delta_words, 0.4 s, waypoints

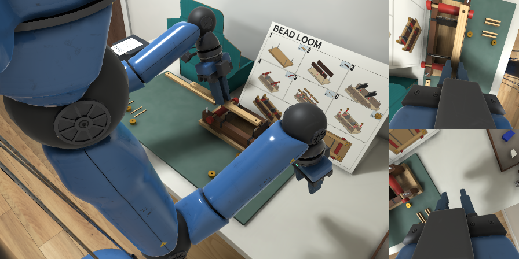R 253 602 453, 29 94 16, 47 0 -88, 32. L 75 593 744, 27 93 -26, -70 1 -71, 17. Base. Camera 734, -1 69 72, 100 1 0

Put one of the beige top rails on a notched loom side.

R right 0 L right 37 down 17 near 52 tipaway 0 close 16 B500500500
